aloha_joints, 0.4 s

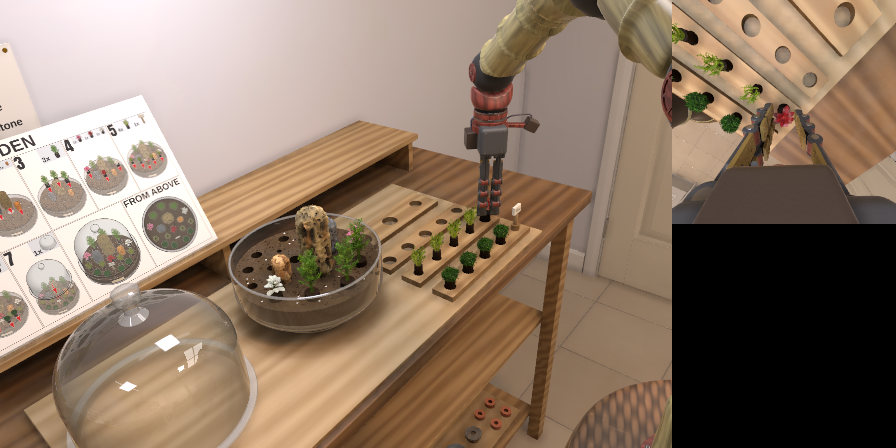R joints 61 36 24 65 0 54 -83, 376 -624 66, 0 0 -100, 37 -93 0, 32. Torso joints 247. Camera 223 422 644, 38 -77 -51, -92 -39 -9
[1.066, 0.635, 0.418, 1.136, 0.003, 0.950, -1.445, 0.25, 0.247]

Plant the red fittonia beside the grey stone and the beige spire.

[1.065, 0.596, 0.395, 1.142, 0.002, 1.007, -1.413, 0.21, 0.247]
